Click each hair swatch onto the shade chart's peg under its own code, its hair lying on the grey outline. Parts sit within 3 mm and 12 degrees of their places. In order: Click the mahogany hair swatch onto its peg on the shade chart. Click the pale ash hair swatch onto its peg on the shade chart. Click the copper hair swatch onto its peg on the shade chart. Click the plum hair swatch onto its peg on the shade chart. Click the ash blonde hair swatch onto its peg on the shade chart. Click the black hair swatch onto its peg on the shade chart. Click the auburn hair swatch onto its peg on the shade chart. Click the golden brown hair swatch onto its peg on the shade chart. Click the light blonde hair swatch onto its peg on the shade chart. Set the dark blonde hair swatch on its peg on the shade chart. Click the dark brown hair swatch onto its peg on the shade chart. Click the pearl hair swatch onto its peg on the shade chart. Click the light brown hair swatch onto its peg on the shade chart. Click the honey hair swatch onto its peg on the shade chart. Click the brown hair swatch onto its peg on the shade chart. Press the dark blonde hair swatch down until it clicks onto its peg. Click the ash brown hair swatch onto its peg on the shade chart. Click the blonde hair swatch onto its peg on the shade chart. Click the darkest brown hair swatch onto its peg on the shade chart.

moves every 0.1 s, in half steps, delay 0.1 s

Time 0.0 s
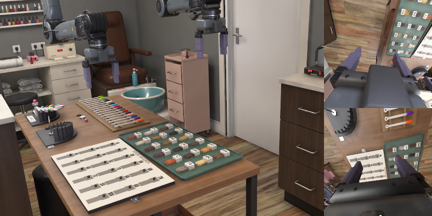C518 R441574566500600500588500548094e387530637 L541557576500600500412500452094e506512659

hold
B500500503
B500499510
B499497520
B499496531
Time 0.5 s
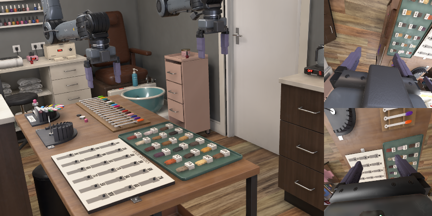C518 R444574566500600500586500551094e388530636 L544557579500600500414500449094e507512661

B499496540
B499495549
B499493556
B498492563
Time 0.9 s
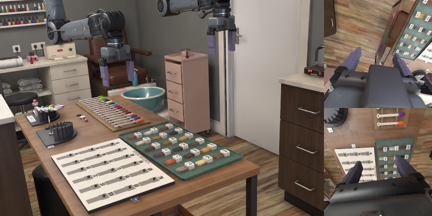C518 R460574569500600500577500563094e393530630 L556557597500600500422500437094e508512673

B498492568
B498492573
B499491576
B499491578
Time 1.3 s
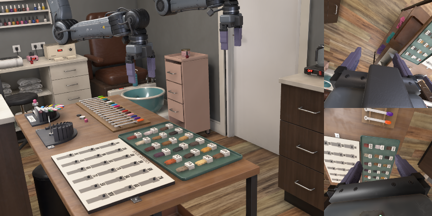C518 R482574578500600500562500579094e404530623 L570557627500600500438500421094e505512690

B498491578
B498491577
B498492574
B499492571
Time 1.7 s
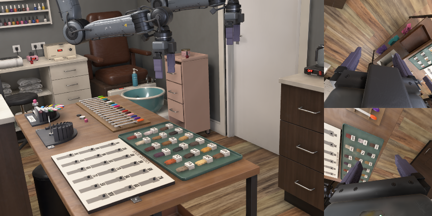C518 R502574593500600500541500591094e416530618 L576557661500600500459500409094e499512707

B499492566
B499493560
B498494552
B498495544
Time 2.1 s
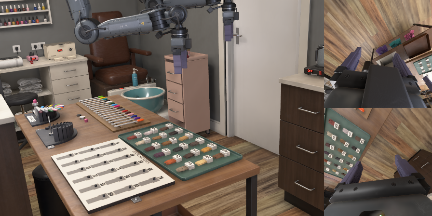C518 R516574608500600500523500597094e427530616 L576557689500600500477500403094e491512719

B499496536
B500497526
B500498516
hold
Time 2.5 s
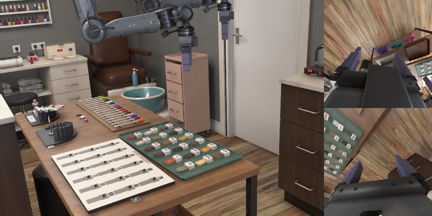C518 R521574615500600500515500599094e431530615 L574557701500600500485500401094e487512724

hold
hold
hold
hold
R505504480500496500460
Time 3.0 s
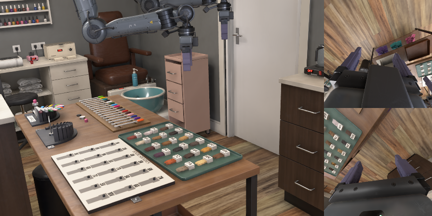C518 R521574615500600500515500599094e431530616 L574557701500600500485500401094e487512724

R510510456500490500460
R508510433500486500460
R501508416500482500500
R493506405500480500461
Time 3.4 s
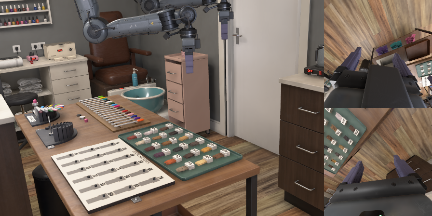C518 R523576604500600500506500600073e433529614 L574557701500600500485500401094e487512724

R486502404498480499500
R480498408498480499500
R472494411500480500500
R467490413500482500500
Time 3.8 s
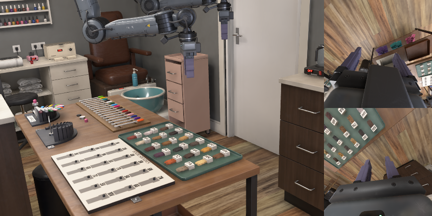C518 R519576583500600500491500600041e434529612 L574557701500600500485500401094e487512724

R461488416500482500500
R455482418498480499500
R451478423497480501500
R446474427499480502500
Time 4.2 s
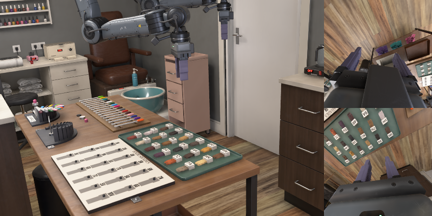C518 R510573564501600500476500597041e433529610 L574557701500600500485500401094e487512724

R446470429500480500500
R441466434500482500500
R439462439499482502500
R443460448499482502500
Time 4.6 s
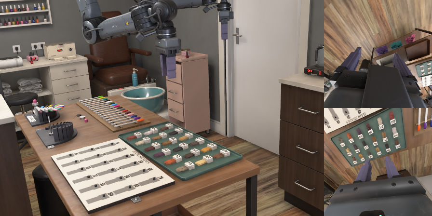C518 R497566549500600500461500592041e434529610 L574557701500600500485500401094e487512724

R449462455500484500500
R460472467500488500500
R472480480499492502500
R485488490499496502500
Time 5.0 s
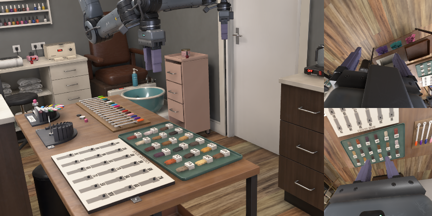C518 R486558540500600500451500587041e436529609 L574557701500600500485500401094e487512724

R495496496500498500500
hold
hold
hold
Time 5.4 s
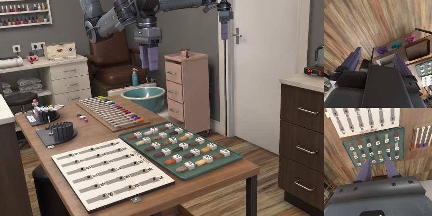C518 R485557539500600500450500587041e436529609 L574557701500600500485500401094e487512724

hold
R500502500 L500502500
R500508500e500510500 L500508500e500508500
R500518500e500520500 L500518500e500520500
R499528502e500530500 L500528500e500530500
R499536502e500536500 L500536500e500536500
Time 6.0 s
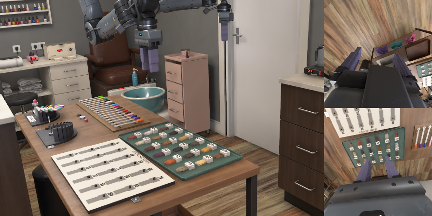C518 R485560539500600500450500587041e436533609 L574560701500600500485500401094e487516724

R500544500e497540501 L500544500e500540500
R500552500e496542500 L500552500e498542499
R500548500e497542501 L500548500e498542499
R500540500e500540500 L498542499e500542500
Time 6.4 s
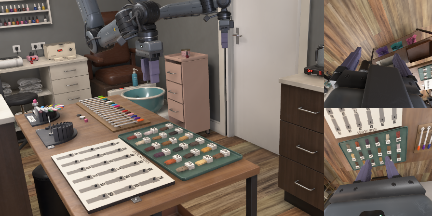C518 R485571540500600500450500587041e435542609 L574571701500600500485500401094e487525724

R501538498e502540501 L500538500e500540500
R500540500e500540500 L500540500e500540500
R500542500e500540500 L500540500e500540500
R500538500e500540500 L500538500e500540500
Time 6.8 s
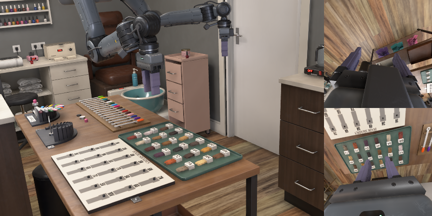C518 R485580540500600500450500587041e435551609 L574580701500600500485500401094e487534724

R500538500e500540500 L500540500e500540500
R500538500e500540500 L500540500e500540500
R500542500e500540500 L500540500e500540500
R500540500e500540500 L500538500e500540500
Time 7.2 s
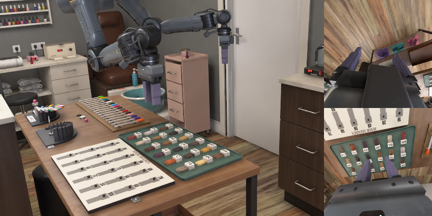C518 R485589539500600500450500587041e435560609 L574589701500600500485500401094e487543724

R500540500e500540500 L500540500e500540500
R500540500e500540500 L500542500e500540500
R500538500e502540501 L500538500e500540500
R500536500e502540501 L500536500e500540500
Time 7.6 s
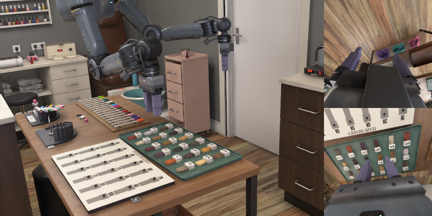C518 R485598539500600500450500587041e436569609 L574598701500600500485500401094e487552724

R500540500e500540500 L500540500e500540500
R500540500e500540500 L500540500e500540500
R500542500e500540500 L500542500e500540500
R500538500e500540500 L500538500e500540500
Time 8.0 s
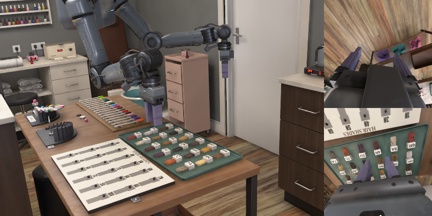C518 R485607539500600500450500587041e436578609 L574606701500600500485500401094e487561724

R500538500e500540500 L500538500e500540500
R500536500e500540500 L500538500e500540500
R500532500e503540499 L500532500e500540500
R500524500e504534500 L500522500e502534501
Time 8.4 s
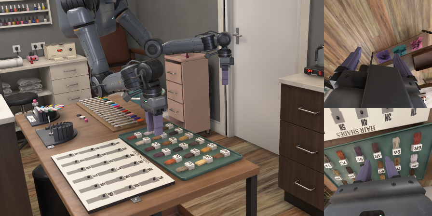C518 R485615539500600500450500587041e436587609 L574615701500600500485500401094e487570724

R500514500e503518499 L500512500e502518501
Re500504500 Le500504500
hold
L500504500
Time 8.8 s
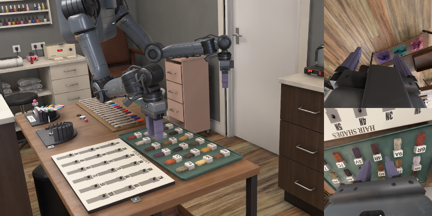C518 R485618539500600500450500587041e436589609 L574617701500600500485500401094e487572724

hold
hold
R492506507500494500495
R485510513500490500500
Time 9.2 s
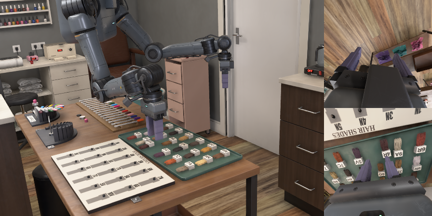C518 R485618540500600500449500586041e436589610 L574617701500600500485500401094e487572724

R483512516500488500500
R483512516500486500500 L500500500
R488510512500490500500
R492506507500496500500
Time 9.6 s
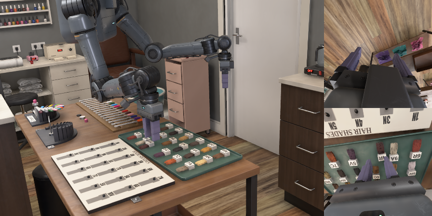C518 R481620543500600500441500581036e433590615 L574617701500600500485500401094e487572724

R496502503500498500500
R500500500
hold
hold
R497506505499500502471
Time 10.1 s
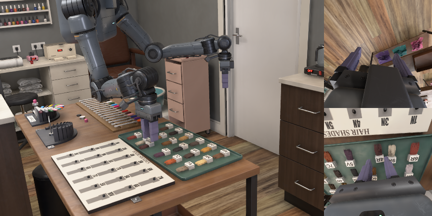C518 R481621544500600500440500580036e433590615 L574617701500600500485500401094e487572724

R494512508499502502500
R495514506500502500500
R497512501
R500510500
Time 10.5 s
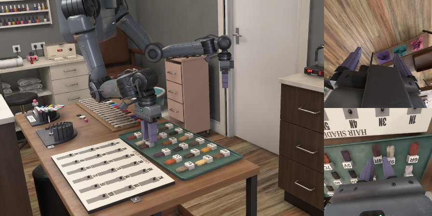C518 R480623545500600500441500581015e431590616 L574617701500600500485500401094e487572724

R500508500
R504506497
R506506492
R510506489
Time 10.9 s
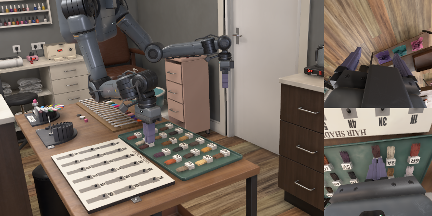C518 R480624544500600500441500581004e431590615 L574617701500600500485500401094e487572724

R509506491
R509506491
R509506491
R505500494
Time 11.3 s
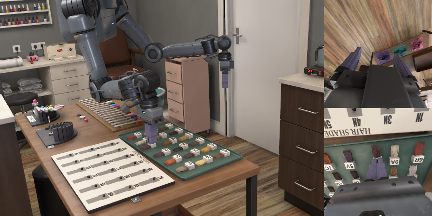C518 R482624542500600500441500581004e433590613 L574617701500600500485500401094e487572724

R503496499500500500537
R500490500
R500488500
R500490500
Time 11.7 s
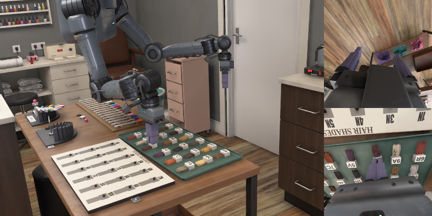C518 R483622542500600500441500581004e434590612 L574617701500600500485500401094e487572724

R500492500
hold
R500498500
R500498500
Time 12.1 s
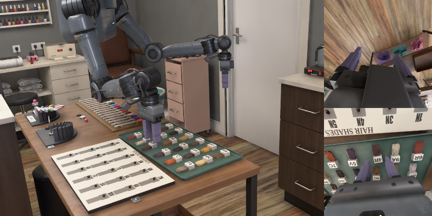C518 R483621542500600500441500581041e434590612 L574617701500600500485500401094e487572724

hold
hold
R500508500
R500516500500498500500
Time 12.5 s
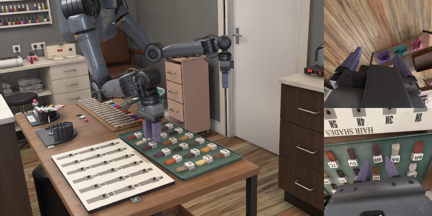C518 R483621542500600500441500581041e434590612 L574617701500600500485500401094e487572724

R500522500
R500524500
R500520500
R500512500
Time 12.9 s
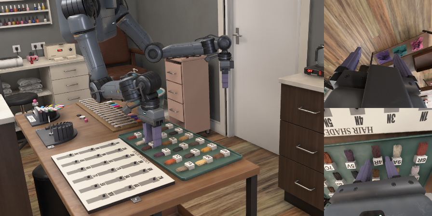C518 R483626542500600500440500580041e432590612 L574617701500600500485500401094e487572724

hold
R500502500
R500500500500500500460
hold
R500500500
hold
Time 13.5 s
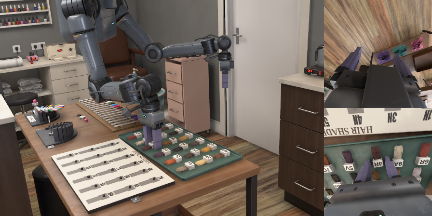C518 R483627542500600500440500580041e432590612 L574617701500600500485500401094e487572724

hold
hold
R500498500
R500486500
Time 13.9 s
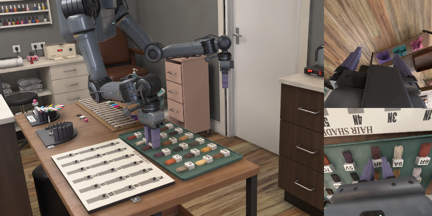C518 R483627542500600500440500580025e432590612 L574617701500600500485500401094e487572724

R498472499
R487462496500502500500
R470462488
R446474478500504500500
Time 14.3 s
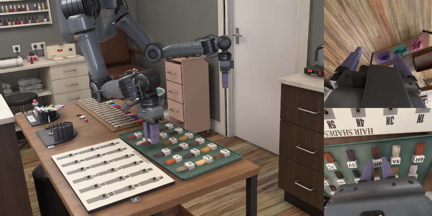C518 R480620541500600500441500581025e434590613 L574617701500600500485500401094e487572724

R426488469500506500500
R415498465
R415500465499504502500
R417500464499506502500
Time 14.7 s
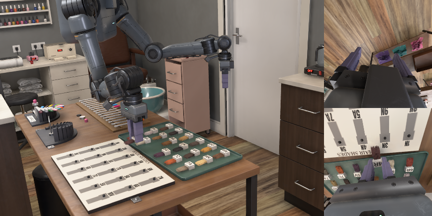C518 R464618534500600500444500583025e433590613 L574617701500600500485500401094e487572724

R416498463500506500500
R416498463500504500500
R416500466499504502500
R416502466499504502500
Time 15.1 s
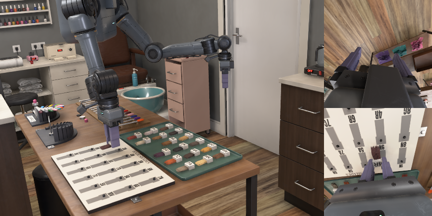C518 R445618526500600500447500585025e431590610 L574617701500600500485500401094e487572724

R416500466500504500500
R419500465500506500500
R423504467
R441510476499504502500
